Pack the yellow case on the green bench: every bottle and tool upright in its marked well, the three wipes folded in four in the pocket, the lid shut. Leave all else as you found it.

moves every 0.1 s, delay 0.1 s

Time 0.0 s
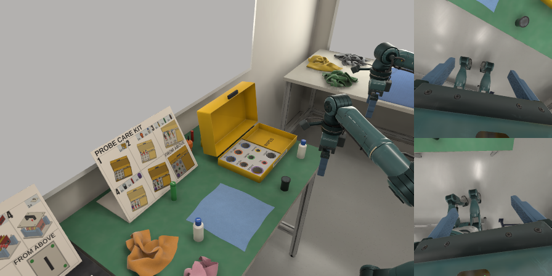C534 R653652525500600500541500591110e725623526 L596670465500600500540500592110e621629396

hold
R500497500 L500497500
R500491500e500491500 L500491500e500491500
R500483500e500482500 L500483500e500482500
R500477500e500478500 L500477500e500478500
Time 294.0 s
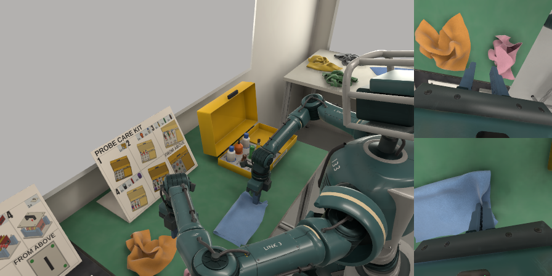C534 R550738489497600496560505580002e605654535 L481703414501600500580499440030e504639344

R499489497501500499500
R498487497
R498486496502500499500
R497486496
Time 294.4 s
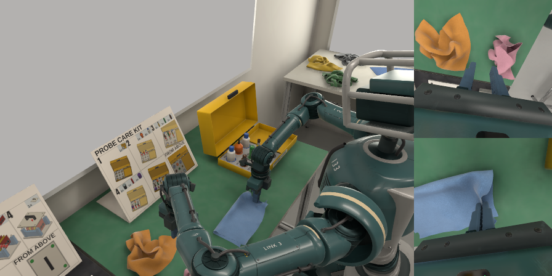C534 R549733488498600497560503580002e604652535 L481703414501600500580499440030e504639344

R498489496501500499500
R498492497501500499500
R498494499501500499500
R499496500
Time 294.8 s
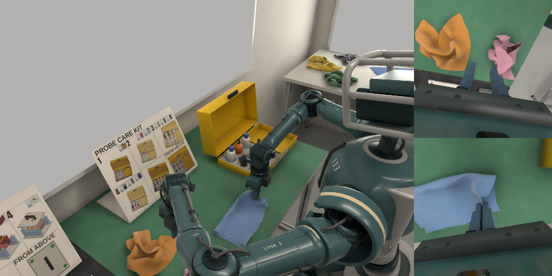C534 R548728486499600499560501580002e602649534 L481703414501600500580499440030e504639344

hold
hold
hold
R500503500
R500506501e497499498
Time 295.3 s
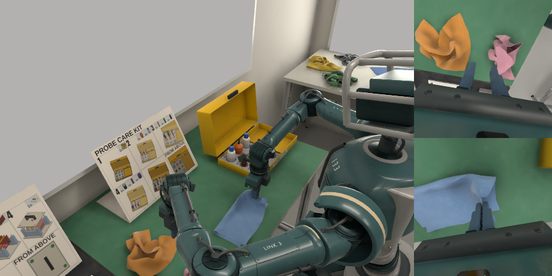C534 R548728486500600499560501580002e602650534 L481703414501600500580499440030e504639344

R501510501e499502499
R501514502e499505499
R501516503501500500500e499507499
R501516503501500500510
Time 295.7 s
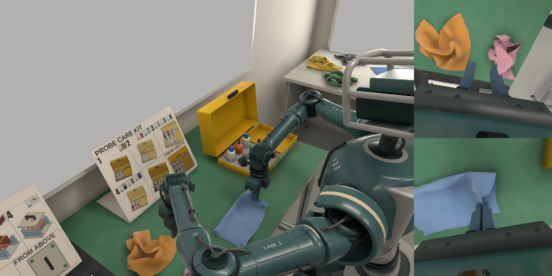C534 R549733487500600500560500580002e601651533 L481703414501600500580499440030e504639344

R502511503500500500507
R503505504500500500513
R503501505
R503500504500500500517
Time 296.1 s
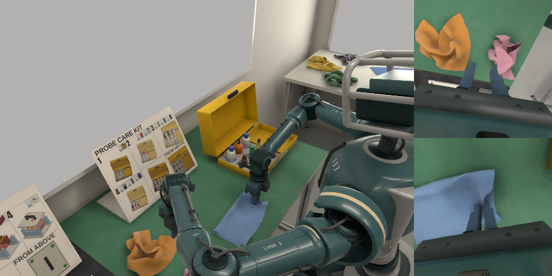C534 R550737489500600500560500580016e603653534 L481703414501600500580500440030e504639344

R503500504
R503500504500500500506
R503501503
R502501503499500501500
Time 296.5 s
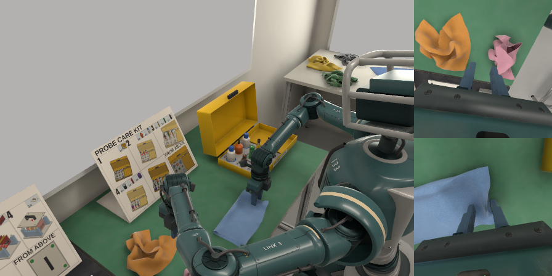C534 R551737490500600500560500580034e604653535 L481703414501600500580499440030e504639344

R501502502497500502500
R500503500497500502500
R500503499497500502500
R500503499497500502500
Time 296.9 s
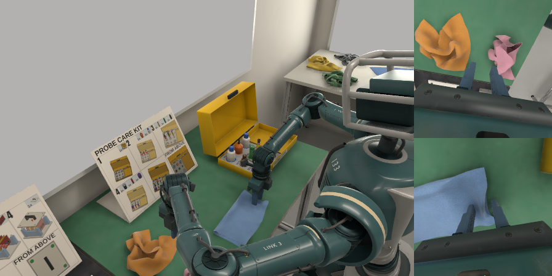C534 R551738491497600497560504580034e607654536 L481703414501600500580499440030e504639344

R500503500498500502500
hold
R500504500499500500500
hold
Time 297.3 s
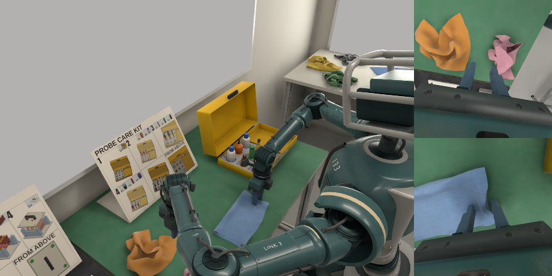C534 R551738491495600494560507580034e608654537 L481703414501600500580500440030e504639344

hold
R499504499500500501495
R499504498499500501489
R497504496
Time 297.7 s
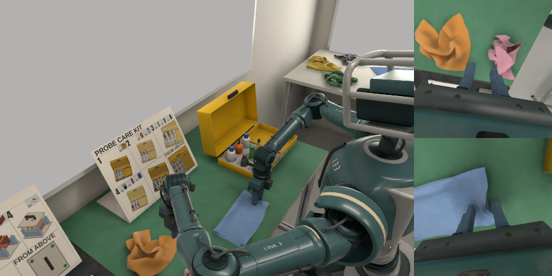C534 R552738492496600495560506580026e609654537 L481703414501600500580500440030e504639344

R496504494498500501494
R495503493497500502500
R496503494496500503493
R496503494496499503500
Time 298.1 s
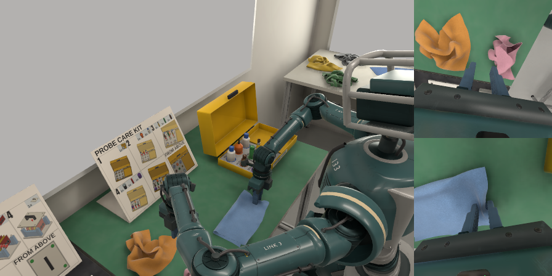C534 R551738491495600493560508580015e609655537 L481703414501600500580500440030e504639344

R496503493496499504493
R496503494495500504494
R496503494493500505500
R497504495495500503495
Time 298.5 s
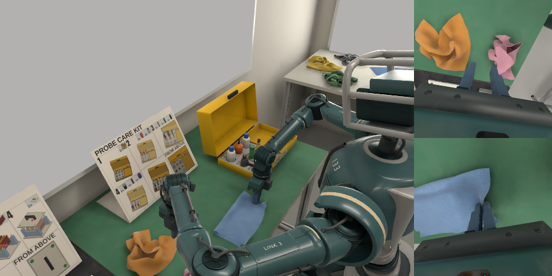C534 R550738489491599487559516579004e611656538 L481703414501600500580500440030e504639344

hold
hold
hold
R498504496
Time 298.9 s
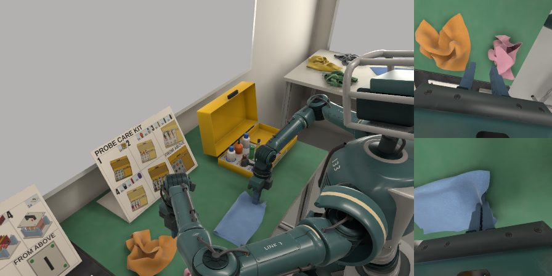C534 R550738489489598485559518579002e612656538 L481703414501600500580500440030e504639344

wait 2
R498503496
R498502497500500500500
R498501498502500499500
R499499500503500498522
R500498502504500497500
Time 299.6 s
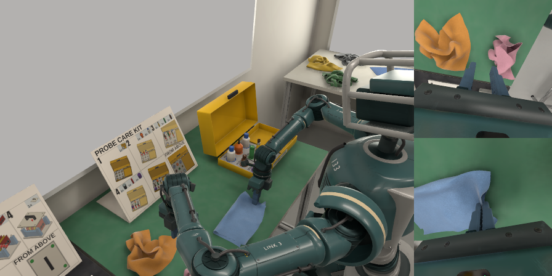C534 R549738488490599487559516579002e610656537 L481703414501600500580499440030e504639343

R500498502505501497539
R500499502505501497500
R500500501504500497500
R501500501
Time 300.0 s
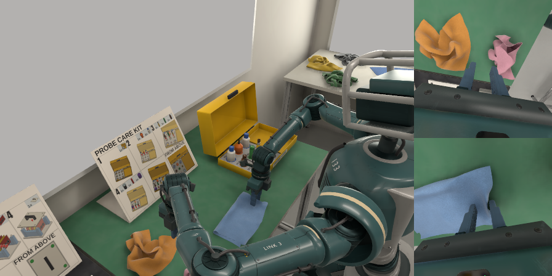C534 R549737489495600494560508580036e606655536 L481703414501600500580499440030e504639344

hold
hold
hold
hold
R500501501501500499500
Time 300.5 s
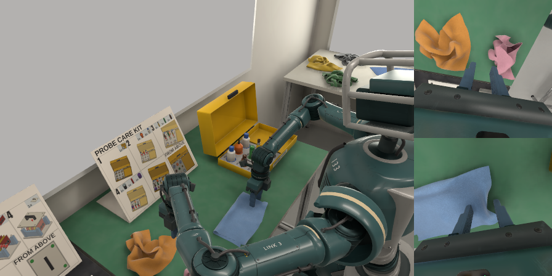C534 R549737489496600495560507580043e606655536 L481703414501600500580499440030e504639344

R501502502502500498500
R501502502502500498500
R500502501502500499500
R499502500
